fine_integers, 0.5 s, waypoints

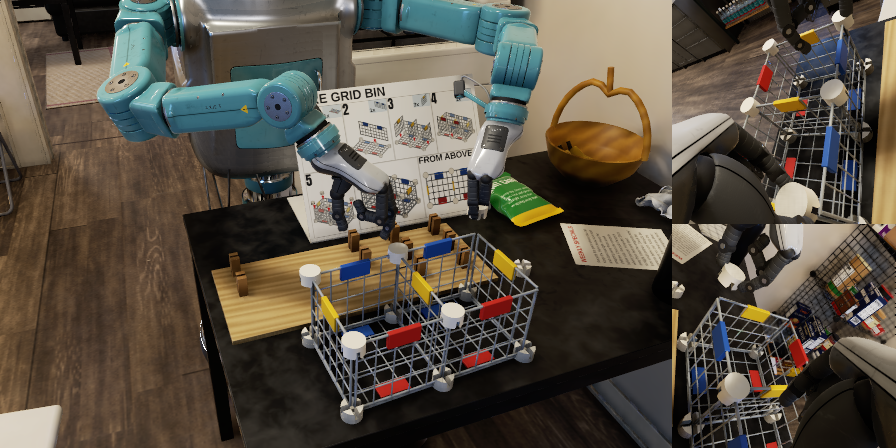R 640 -4 198, 3 3 -100, 67 74 4, 33, tips 15 13 124, 15 80 125, 6 43 74. L 633 201 193, -10 9 -99, -73 67 14, 15, tips 15 -27 125, 16 -68 125, 6 -45 62. Camera 1319 -299 681, -79 29 -54, 34 94 0
63988,-383,19835,11304,29072,552,3333,1544,1344,12435,1492,8027,12542,599,4327,7427,63336,20095,19325,12417,-28175,-1964,1469,1524,-2661,12455,1588,-6796,12548,643,-4464,6249

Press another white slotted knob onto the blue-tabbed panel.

63987,-393,19853,11307,29073,553,3348,1555,1267,12432,1479,8038,12541,601,4351,7387,63649,20483,16491,12536,-28164,-1976,5,1653,-4288,12054,1771,-5177,12125,643,-4466,6239
